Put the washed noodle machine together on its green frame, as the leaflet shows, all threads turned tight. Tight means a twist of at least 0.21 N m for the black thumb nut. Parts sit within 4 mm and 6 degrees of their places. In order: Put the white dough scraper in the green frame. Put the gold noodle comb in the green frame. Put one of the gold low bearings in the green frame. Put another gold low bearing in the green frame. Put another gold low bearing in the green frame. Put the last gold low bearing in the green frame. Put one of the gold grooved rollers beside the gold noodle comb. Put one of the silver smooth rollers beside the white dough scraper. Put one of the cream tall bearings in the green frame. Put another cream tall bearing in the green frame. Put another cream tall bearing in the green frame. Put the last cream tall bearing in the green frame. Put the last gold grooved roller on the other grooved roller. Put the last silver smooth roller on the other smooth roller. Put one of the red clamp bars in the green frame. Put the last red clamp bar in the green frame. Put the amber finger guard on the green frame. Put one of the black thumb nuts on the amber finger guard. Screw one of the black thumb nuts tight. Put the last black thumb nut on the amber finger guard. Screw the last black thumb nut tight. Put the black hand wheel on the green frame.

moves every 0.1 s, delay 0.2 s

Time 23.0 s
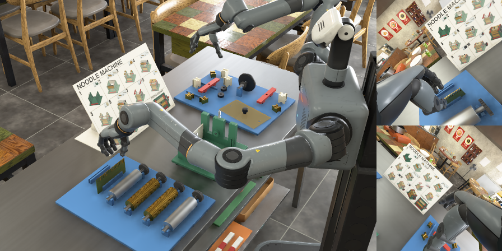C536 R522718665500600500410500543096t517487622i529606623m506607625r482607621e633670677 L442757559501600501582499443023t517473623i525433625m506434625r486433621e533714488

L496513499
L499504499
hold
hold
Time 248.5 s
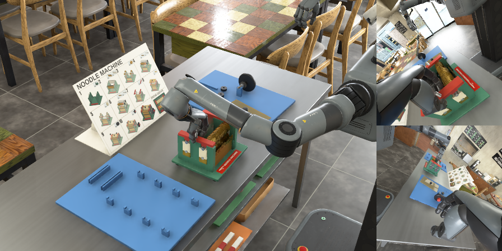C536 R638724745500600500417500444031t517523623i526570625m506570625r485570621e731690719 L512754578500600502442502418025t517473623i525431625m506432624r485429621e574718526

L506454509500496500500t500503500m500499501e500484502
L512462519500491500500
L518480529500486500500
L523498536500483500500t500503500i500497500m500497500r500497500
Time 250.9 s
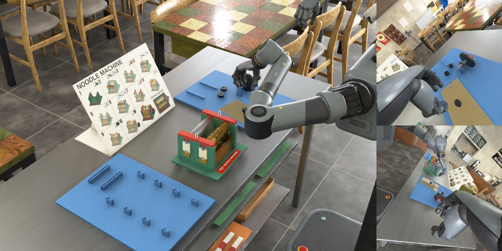C536 R638724746500600500417500444031t517523623i526570625m506570625r485570621e731689719 L565756663500600500569500427035t516479623i526428625m506428625r485427621e561726557

L501529499
L501523500
L500513500
hold
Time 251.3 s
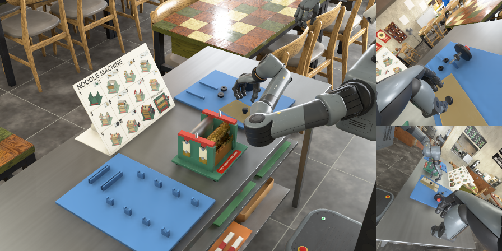C536 R638724745500600500417500444031t517523623i526570625m506570625r485570621e731689719 L566770664500600500570500428035t516479623i526428625m506428625r485427621e562733557

hold
hold
L498509499
L497518499500500499500
L498521499e501505497
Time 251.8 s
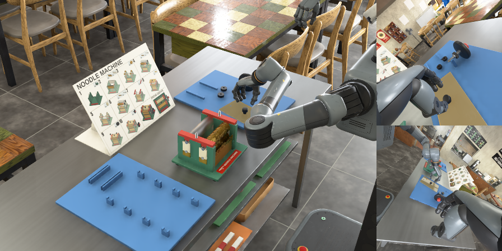C536 R638724745500600500417500444031t517523623i526570625m506570625r485570621e731689719 L565772664500600500570500428035t516479623i526428625m506428625r485427621e562735557

L499519499
L499516499
L500513500
L501507500
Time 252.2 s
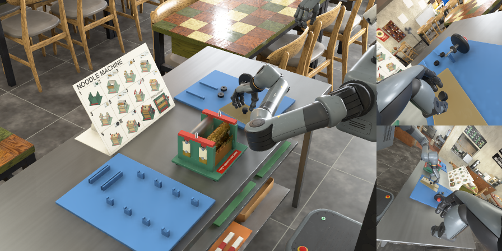C536 R638724745500600500417500444031t517523623i526570625m506570625r485570621e731690719 L564780663500600500570500428035t516479623i526428625m506428625r485427621e563738556

L501502500
L500500500
Lt500497500i500502500m500503500r500504500
Lt500492500i499508500m500508500r501509500
Lt500488500i499511500m500512500r501512500
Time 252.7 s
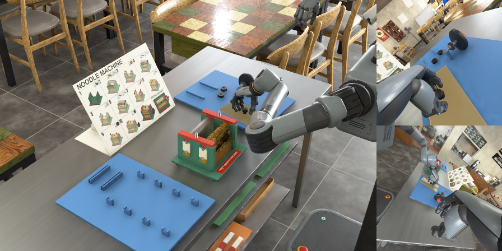C536 R638724745500600500417500444031t517523623i526570625m506570625r485570621e731690719 L565784663500600500570500428035t516479623i526428625m506428625r485427621e564739555

Lt501498500i500501500m500501500r500505500
Lt501490497i500504498m500502498r500503499
Lt502481493i499509496m500504497
L500498500t503475491i499514496m500509497r500503500
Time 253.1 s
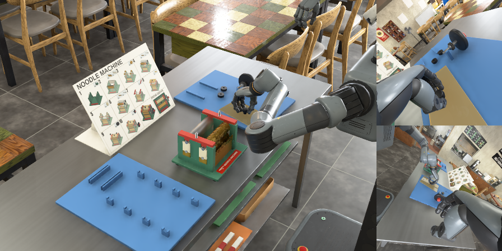C536 R638724746500600500417500444031t517523623i526570625m506570625r485570621e731690719 L564784663500600500570500428019t516471624i525436625m506435625r486437621e564739555

L500487500t502483494i499510497m500507498
L500474500t502484495m500508498
L500461500t502483494i499511496
L500451500t503480493i499513496m500509497
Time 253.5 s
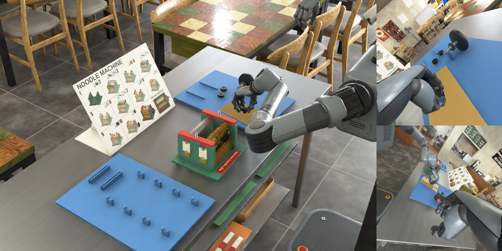C536 R638724746500600500417500444031t517523623i526570625m506570625r485570621e731690719 L564782663500600500570500428015t517467622i525436624m506434624r486439621e563738555

L500446500t503477491i499514495m500510496e493473505
L499445499t503475490i499515495
L497445495499503500500m500511496r500501500
L494450490500506500500t504475490
